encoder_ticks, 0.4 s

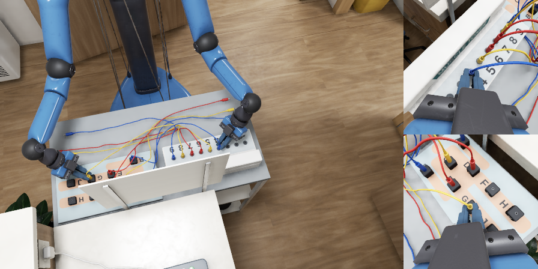R joints 22 29 62 36 -86 -82, 638 -294 57, 30 51 -80, 87 -50 0, 11. L joints 17 26 71 36 -88 -76, 638 254 76, 31 -51 -80, -86 -50 -1, 11. Torso joints 719. Base. Camera 1074 26 1248, -39 12 -91, 24 97 3
2293,2381,2757,2460,1070,1110,11,2245,2347,2851,2453,1052,1184,11,719,0,0,2048

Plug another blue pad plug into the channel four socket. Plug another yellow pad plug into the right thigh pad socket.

2291,2382,2753,2454,1069,1112,23,2244,2349,2846,2447,1052,1185,26,720,0,0,2048
